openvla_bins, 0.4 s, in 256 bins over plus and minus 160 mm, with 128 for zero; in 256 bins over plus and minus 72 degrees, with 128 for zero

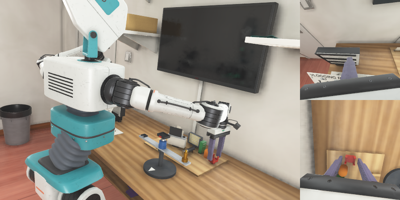R 331 289 1158, -9 96 26, -80 8 -60, 62. L -256 -153 1506, 32 61 73, 79 26 -56, 0. Base. Camera 600, 9 -96 -26

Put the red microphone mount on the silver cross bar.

127 142 132 128 128 128 123 128 128 128 128 128 128 0 128 128 128
